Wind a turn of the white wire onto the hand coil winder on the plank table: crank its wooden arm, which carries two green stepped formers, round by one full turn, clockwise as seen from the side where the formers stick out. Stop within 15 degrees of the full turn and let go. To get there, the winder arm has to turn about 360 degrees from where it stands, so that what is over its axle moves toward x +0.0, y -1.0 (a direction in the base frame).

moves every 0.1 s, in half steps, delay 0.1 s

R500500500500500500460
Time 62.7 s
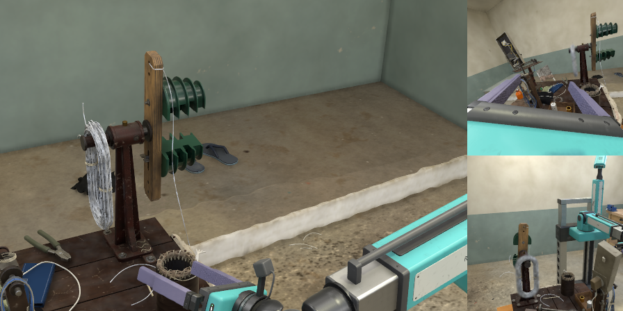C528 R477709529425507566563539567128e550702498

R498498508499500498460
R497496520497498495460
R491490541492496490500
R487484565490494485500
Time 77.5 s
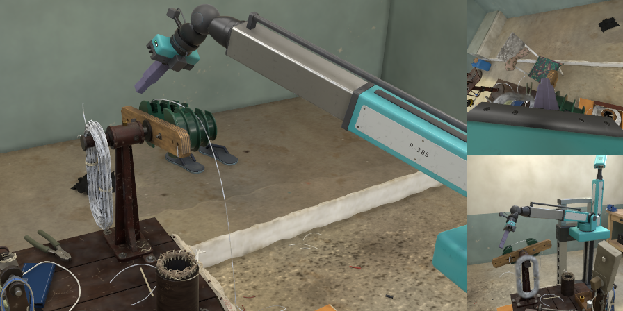C528 R447696706438576520571543556000e508650679

R573456426502494494500
R572464424502494494500
R571470419501494496500
R572478415501494496500
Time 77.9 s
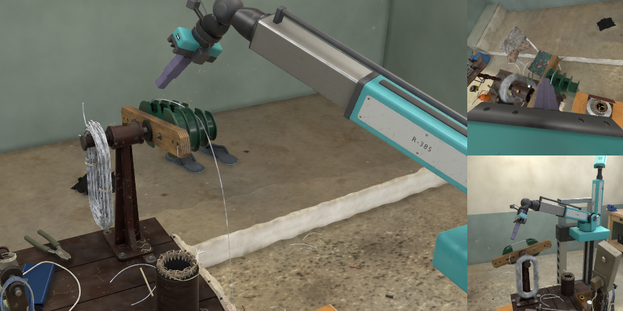C528 R462687691440578519570539560000e521641665

R570486413
R568494413501496498500
R565506410502494501500
R563520411500494500500
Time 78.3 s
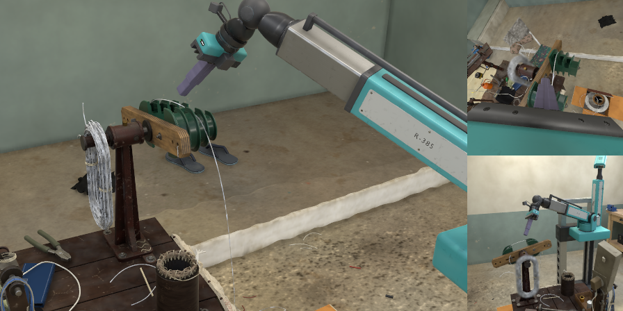C528 R477685672440578518568538562000e536639648

R553538410499494502500
R543554414499494502500
R529572423499494504500
R514584431499496504500
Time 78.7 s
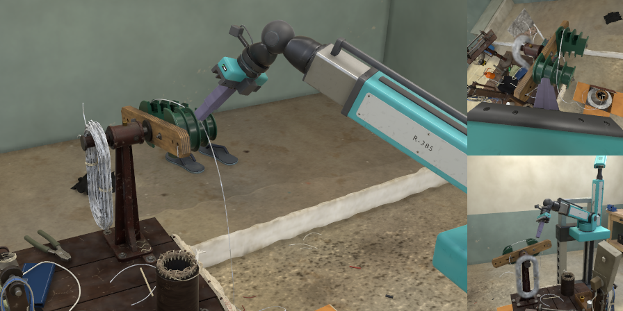C528 R487694654438577516565539565000e549646632

R499594442498496506500
R485596448498496506500
R472594456500494508500
R461584459500494508500
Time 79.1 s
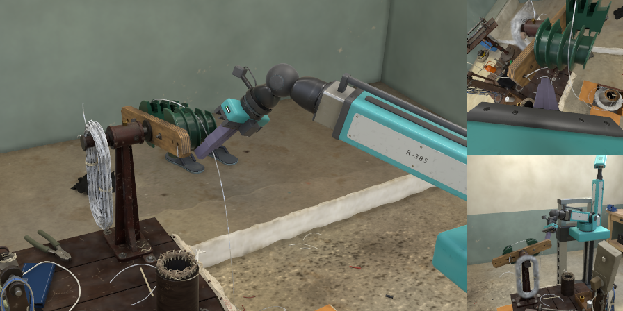C528 R486713642434574514561542567000e554664622

R457558468500496508500
R455530476500496506500
R463496484
R471468492502498501500
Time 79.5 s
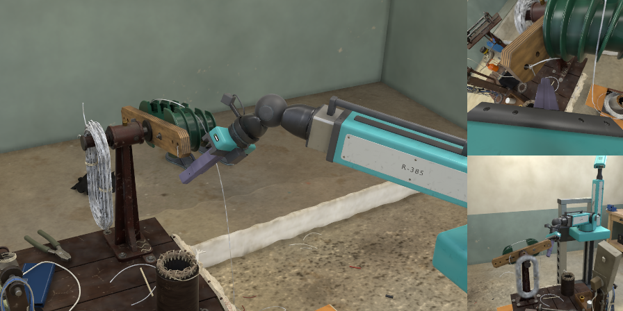C528 R477724636430570512557545569000e549677617

R481444501502498499500
R487428509503498497500
R489412518503500497500
R488406524503500497500
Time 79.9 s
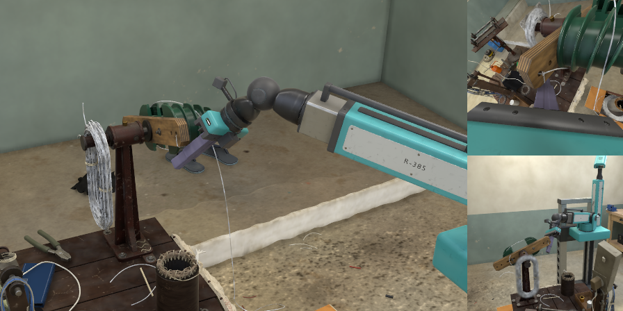C528 R473711637431571512557543570000e545669617

R483406533503500495500
R479408540
R475414549501500496500
R471420554501500496500
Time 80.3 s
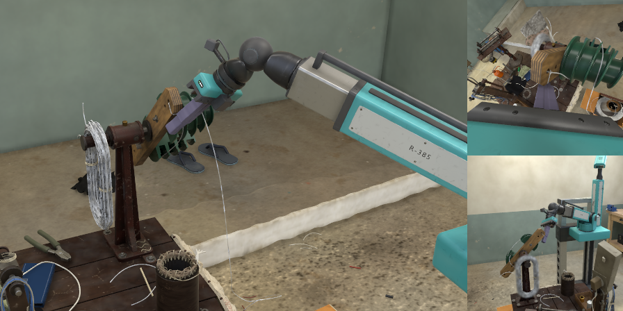C528 R470692644433573514558540571000e539651622

R469428562499502496500
R467436562499502496500
R470450558499504498500
R475464547501504498500
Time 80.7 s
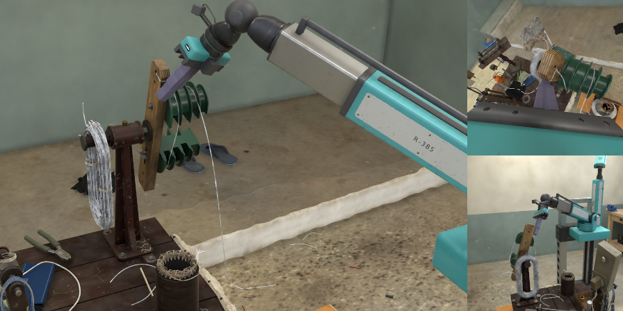C528 R464678656436576514560538570000e530636634

R483476533
R490486522
R495494511500500500500
hold
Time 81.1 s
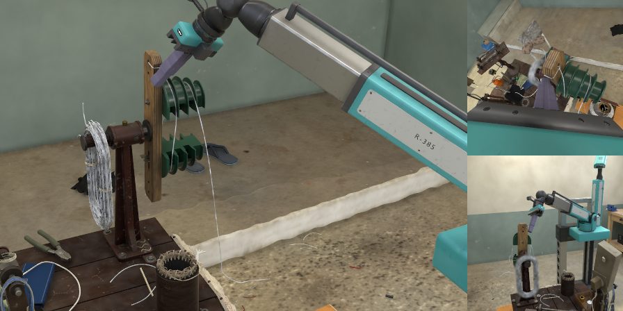C528 R460674662437576515561538569000e525630640

hold
hold
hold
hold
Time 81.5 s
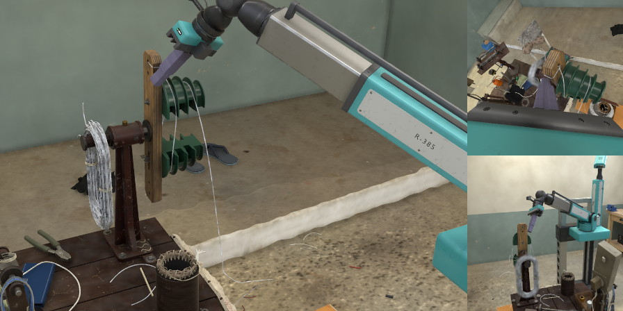C528 R460674663437576514561538569000e524630641

hold
hold
hold
R516488486500500500540
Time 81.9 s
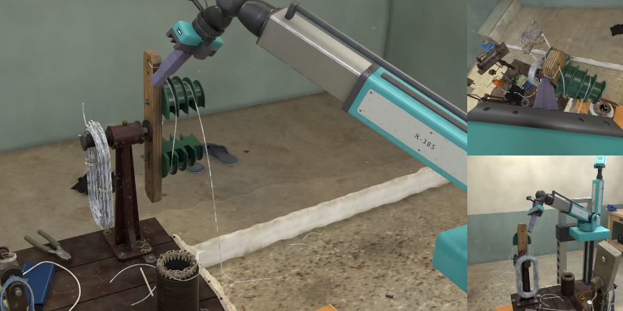C528 R460674663437576515561538569000e524630641

R535474470500500500540
R558460451500500500540
R572452440500500500540
R575448435500500500540
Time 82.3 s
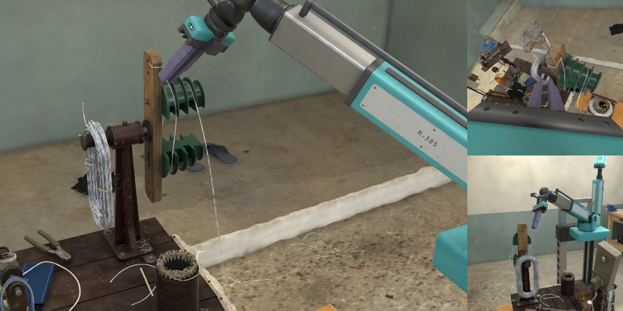C528 R469668656437576515561538569024e531626636

R575448435500500500540
R570450438500500500540
R562456446500500500540
R546468460498500499534
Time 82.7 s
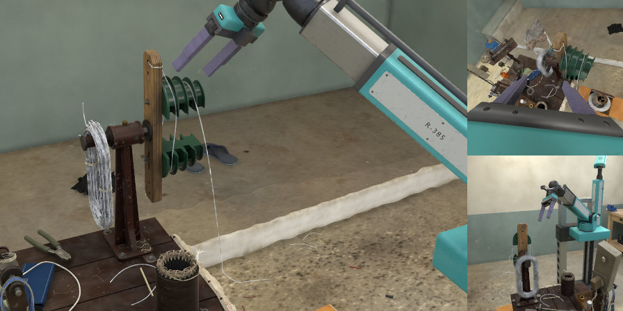C528 R484657642436576515561538569103e546618623

R530480473
R514490487
hold
hold
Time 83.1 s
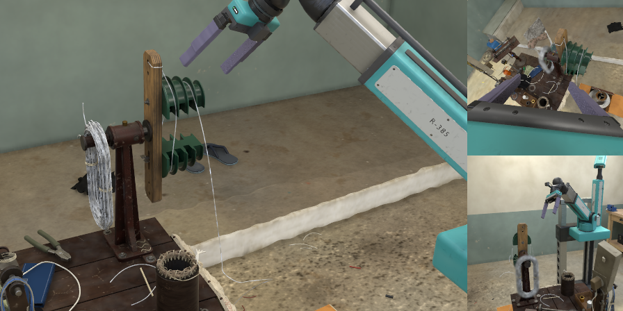C528 R490653637437576515561538569128e552614618

hold
hold
hold
hold
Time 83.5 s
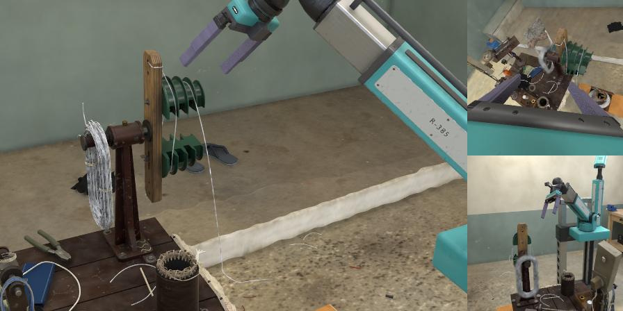C528 R490653637437576515561538569128e552614618

hold
hold
hold
hold
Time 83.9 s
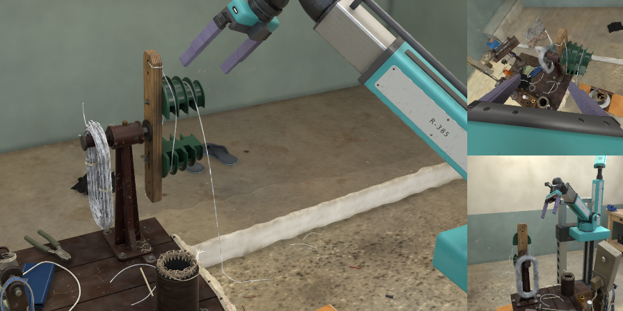C528 R490653638437576515561538569128e552614618

hold
hold
hold
hold
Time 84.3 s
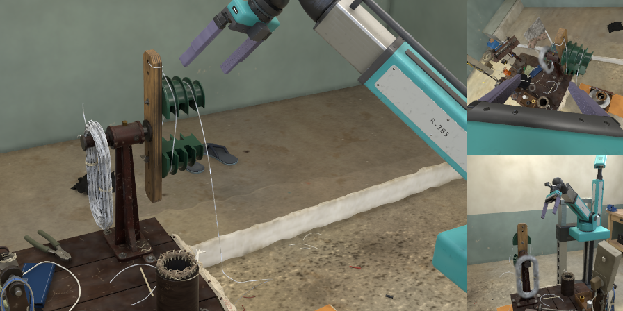C528 R490653638437576515561538569128e552614618

hold
hold
hold
hold
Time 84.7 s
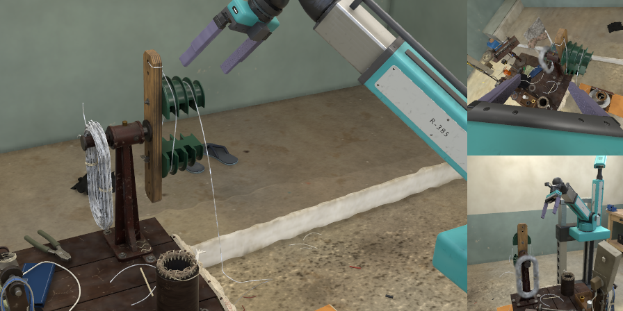C528 R490653638437576515561538569128e552614618

done
